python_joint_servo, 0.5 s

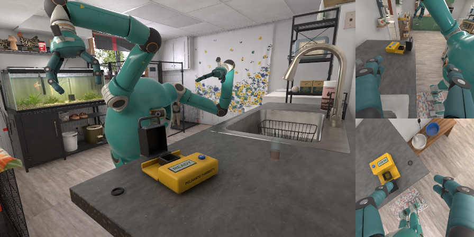R joints 154 25 77 107 69 101 -159, 331 -516 282, 40 -9 -91, -56 -81 -17, 85, tips 0 -55 146, 12 47 147, -12 47 147. L joints 68 46 23 118 -59 96 -101, 373 151 270, -3 -95 -32, -100 4 -2, 126, tips 0 75 145, 12 -74 147, -12 -74 147. Torso joints 407. Camera 885 -765 292, -61 76 -21, 78 62 -3
right.servo_j([2.680, 0.431, 1.351, 1.862, 1.201, 1.764, -2.779])
right.gripper.move(0.085)
right.move_thumb(0.000, -0.055, 0.146)
right.move_index(0.012, 0.047, 0.147)
right.move_middle(-0.012, 0.047, 0.147)
left.servo_j([1.195, 0.805, 0.405, 2.063, -1.032, 1.684, -1.756])
left.gripper.move(0.126)
left.move_thumb(0.000, 0.075, 0.145)
left.move_index(0.012, -0.074, 0.147)
left.move_middle(-0.012, -0.074, 0.147)
torso.move(0.407)

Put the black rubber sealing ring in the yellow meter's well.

right.servo_j([2.659, 0.431, 1.506, 1.746, 1.069, 1.709, -2.921])
right.gripper.move(0.054)
right.move_thumb(0.000, -0.039, 0.137)
right.move_index(0.012, 0.031, 0.131)
right.move_middle(-0.012, 0.031, 0.131)
left.servo_j([1.192, 0.811, 0.412, 2.053, -1.024, 1.693, -1.762])
